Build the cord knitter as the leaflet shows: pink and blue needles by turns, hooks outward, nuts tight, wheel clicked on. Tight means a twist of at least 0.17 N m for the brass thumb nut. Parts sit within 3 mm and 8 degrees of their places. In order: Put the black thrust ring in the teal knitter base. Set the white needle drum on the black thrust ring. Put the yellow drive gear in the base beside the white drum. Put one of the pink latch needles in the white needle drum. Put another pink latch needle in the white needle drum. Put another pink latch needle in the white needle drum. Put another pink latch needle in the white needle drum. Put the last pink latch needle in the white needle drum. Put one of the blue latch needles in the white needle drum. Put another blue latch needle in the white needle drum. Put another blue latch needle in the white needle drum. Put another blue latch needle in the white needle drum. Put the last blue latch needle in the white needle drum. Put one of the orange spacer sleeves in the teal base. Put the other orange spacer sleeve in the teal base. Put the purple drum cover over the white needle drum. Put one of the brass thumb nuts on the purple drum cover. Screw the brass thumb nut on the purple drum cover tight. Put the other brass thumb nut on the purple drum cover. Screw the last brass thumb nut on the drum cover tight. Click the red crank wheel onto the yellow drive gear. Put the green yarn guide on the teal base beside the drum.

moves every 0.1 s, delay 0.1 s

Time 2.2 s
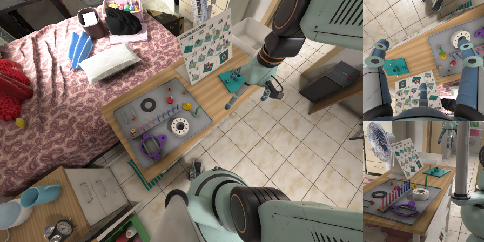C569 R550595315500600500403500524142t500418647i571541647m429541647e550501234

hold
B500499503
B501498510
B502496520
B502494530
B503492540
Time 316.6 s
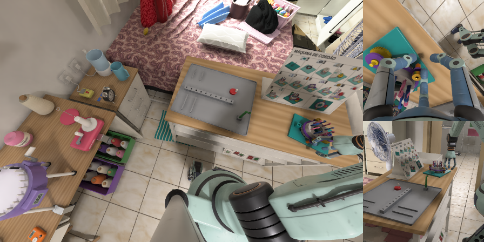C569 R677660275500600500400500499034t500475647i521512647m480516647e615540257

R497500508m499496500
R497500507m495498501
R497500508m492498502
R498500509m490499502
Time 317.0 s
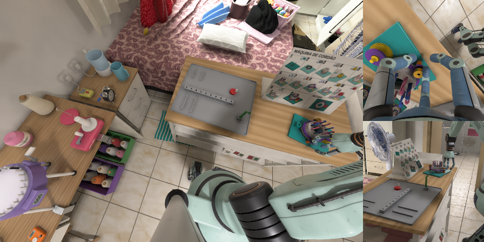C569 R676660278500600500400500499029t500475647i521512647m488514644e614540258

R499500509m488498503
R502500508m487498503
R503500508m487496502
R500500510m488494502
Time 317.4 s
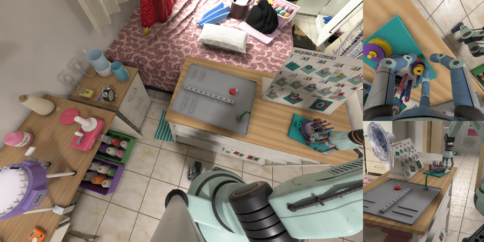C569 R675660281500600500400500499033t500475647i521512647m484518646e614540259

R496501508m490491501
R492501495m495490500
R491500483m503498499
R495499486m507502499
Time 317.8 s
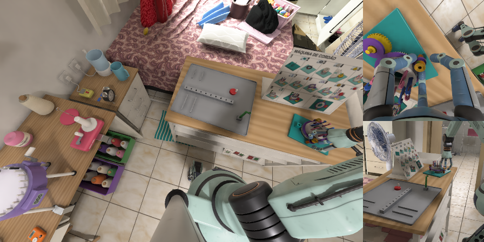C569 R674660282500600500400500499037t500475647i521512647m471510648e613540260

Rm509502499
R500500500
R500500500
R501500498
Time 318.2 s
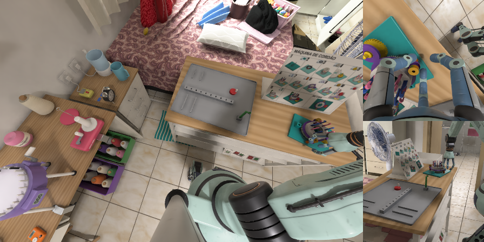C569 R672660278500600500400500499033t500475647i521512647m478512647e612538258

R509500492
R516500488
R513501496
R507500507m499499500
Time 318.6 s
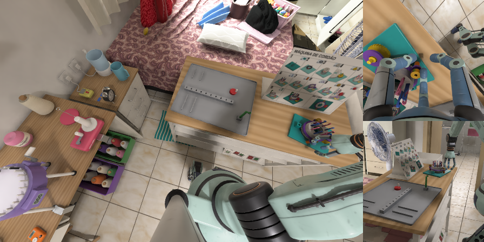C569 R676660275500600500400500499033t500475647i521512647m480513647e614539257

R500500510
R497500508m494498501
R496500507m489496502
R496500508m487497502
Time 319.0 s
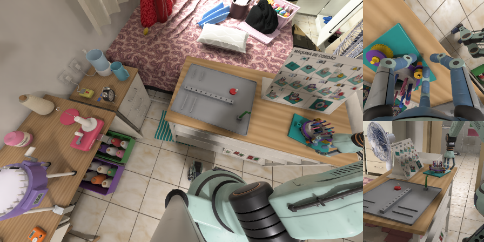C569 R677660277500600500400500499030t500475647i521512647m488515645e615540258

R498501509m486497503
R500501509m487498503
R503500509m488497502
R504500508
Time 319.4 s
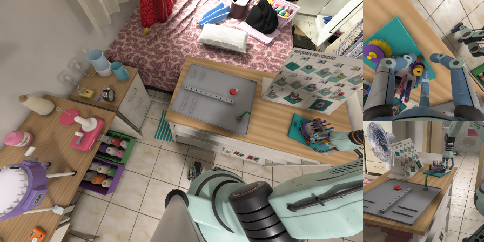C569 R675660280500600500400500499034t500475647i521512647m481517646e614540259

R500500509m493492500
R495500507m497489500
R491500495m502494499
R492500482m507500499
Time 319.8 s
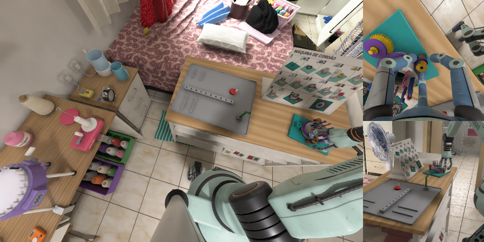C569 R675660283500600500400500499038t500475647i521512647m471511648e613540260

R504500477m507503499
R514500481m507500499
R513501495m505499499
R507500508
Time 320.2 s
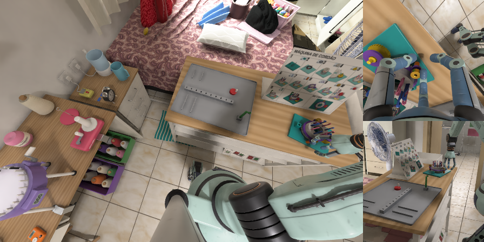C569 R676660275500600500400500499034t500475647i521512647m478513647e614539257

R501500510
R497500508
R496500507m492495502
R497500508m489496503
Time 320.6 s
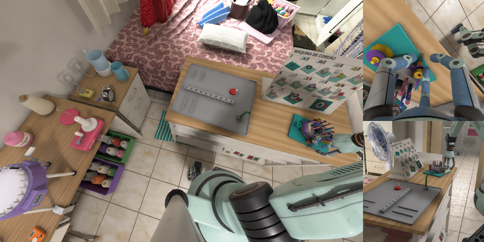C569 R677660277500600500400500499029t500475647i521512647m488515644e615540258

R498500509m488496503
R500501509m488498503
R502501509m488498502
R504500509m488496502
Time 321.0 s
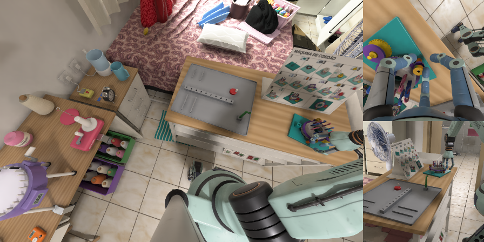C569 R675660280500600500400500499032t500475647i521512647m485516646e614540259

R501500509m488492501
R496501507m492489500
R492501495m498491499
R492500482m505500499
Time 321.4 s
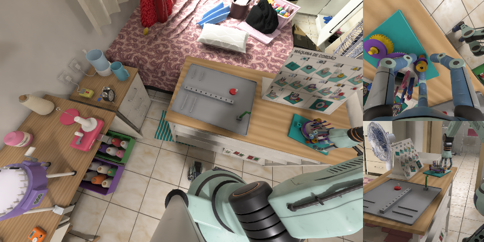C569 R675660283500600500400500499037t500475647i521512647m471511648e613540260

R503499478m506500499
R514500481m510501499
R514501495m508499499
R508500508m506499499
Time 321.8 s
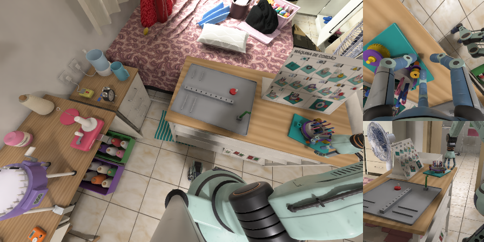C569 R676660275500600500400500499035t500475647i521512647m476513647e614539257

R500500510m502497499
R496500507m498498500
R496500506m494499501
R496500508m491500502
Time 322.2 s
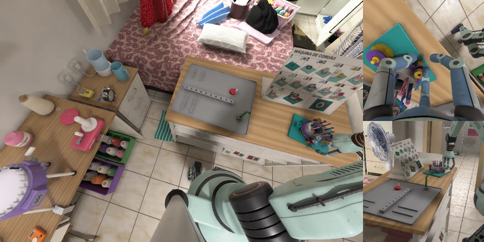C569 R677660277500600500400500499029t500475647i521512647m488513644e615540258

R497500509m490500503
R499501509m488500503
R502501508m488499503
R503501508m488498503
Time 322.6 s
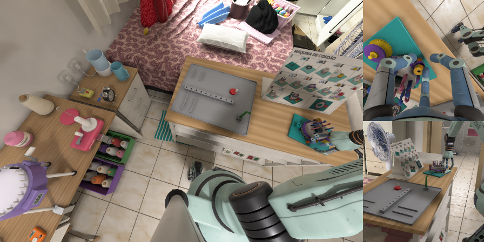C569 R675660280500600500400500499031t500475647i521512647m485515645e614540259

R499500509m488494502
R495500507m493493501
R492501495m497492500
R493501482m504499499
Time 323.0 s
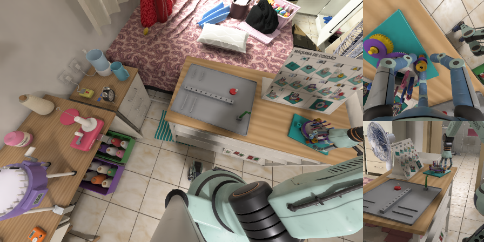C569 R675660283500600500400500499037t500475647i521512647m472513648e613540260

R504499478m506501499
R514499482m507500498
R513501495m506499498
R507500508m504497499
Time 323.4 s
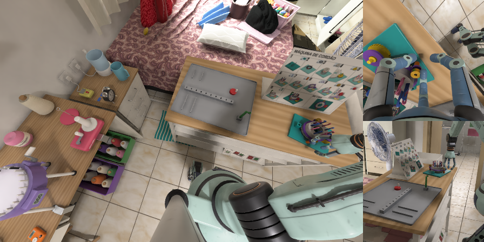C569 R676660275500600500400500499035t500475647i521512647m477514647e614539257

R500500510
R497500507m498497501
R496500507m494497502
R497500508m492498502
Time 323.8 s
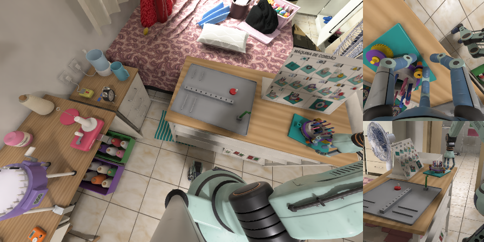C569 R677660277500600500400500499029t500475647i521512647m488514644e615540258

R498501509m489499503
R499501509m487499503
R502501509m485498503
R503500509m485497503
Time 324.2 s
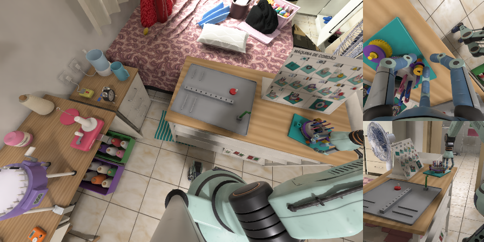C569 R675660280500600500400500499030t500475647i521512647m487515645e614540259

R500500509m488494502
R496501507m492491501
R492501495m496491499
R491500484m504498499
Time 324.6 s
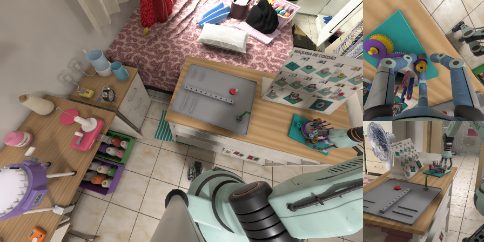C569 R675660283500600500400500499037t500475647i521512647m472513648e613540260

R494499486m507501499
Rm509502499
hold
hold
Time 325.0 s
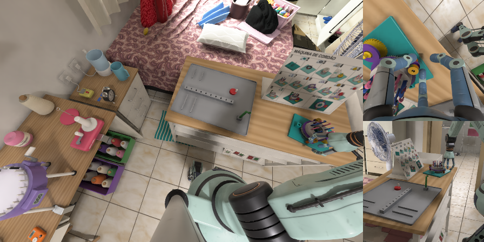C569 R672660278500600500400500499034t500475647i521512647m476512647e612538259

R509500492
R516500486
R513501495
R507500508
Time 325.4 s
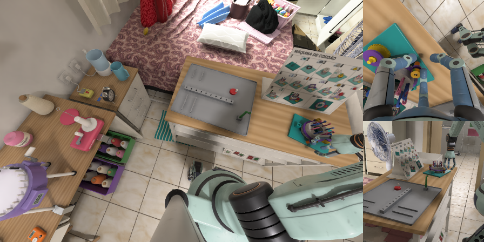C569 R676660275500600500400500499033t500475647i521512647m479513647e614539257

R500500510
R497500508m495498501
R496500507m490496502
R497500508m488497502
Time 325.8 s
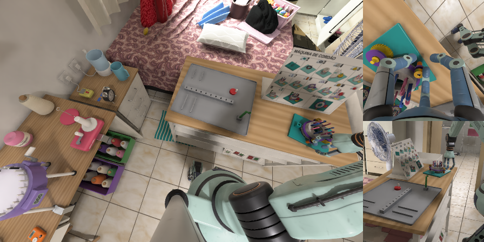C569 R677660277500600500400500499030t500475647i521512647m487515645e615540258

R498500509m488499503
R500500509m487499503
R502500509m487498503
R503501509m487493502
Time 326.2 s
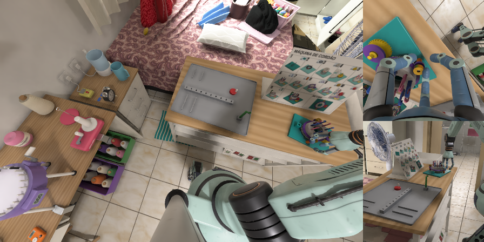C569 R675660280500600500400500499033t500475647i521512647m483517646e614540259

R500501509m489490501
R495500507m495490500
R491500494m502495499
R493500482m507501499
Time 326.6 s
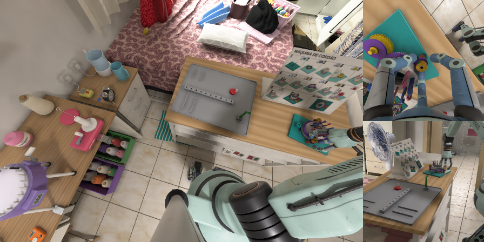C569 R675660283500600500400500499038t500475647i521512647m470510648e613540260

R504500478m508503499
R514500482m507500498
R513500495m506499498
R507500507m504499499
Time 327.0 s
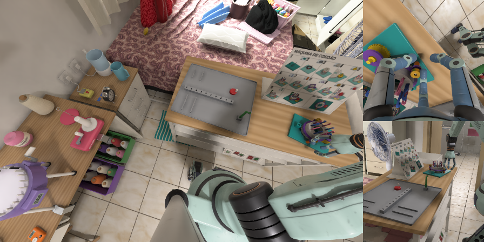C569 R676660275500600500400500499034t500475647i521512647m477513647e614539257

R500500510m501497500
R497500508m498498501
R496500507m494499502
R496501507m491500503
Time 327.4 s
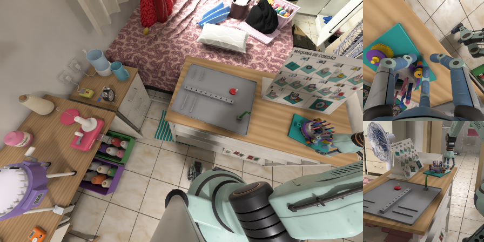C569 R677660278500600500400500499029t500475647i521512647m488513644e614540258

R497501508m489500503
R499501509m486498503
R502501509m486500503
R503500509m486498503
